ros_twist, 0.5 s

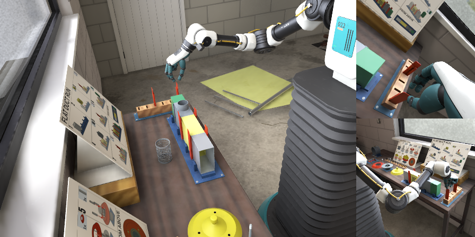R 510 -482 942, 8 -2 -100, 100 -1 8, 14, tips 15 32 125, 24 61 126, 6 61 125, -10 40 66, -21 39 60. Base. Camera 759 687 1521, -16 -81 -56, -96 26 -10

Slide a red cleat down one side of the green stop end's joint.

twist: {linear: {x: 0.001, y: 0.002, z: -0.010}, angular: {x: 0.02, y: -0.01, z: 0.01}}
gripper: {position: 0.014}
thumb: {thumb_x: 0.000, thumb_y: 0.000, thumb_z: 0.000}
index: {index_x: 0.000, index_y: 0.000, index_z: 0.000}
middle: {middle_x: 0.000, middle_y: 0.000, middle_z: 0.000}
ring: {ring_x: 0.000, ring_y: 0.000, ring_z: 0.000}
little: {little_x: 0.000, little_y: 0.000, little_z: 0.000}
cmd_vel: {linear: {x: 0.000, y: 0.000}, angular: {z: 0.000}}
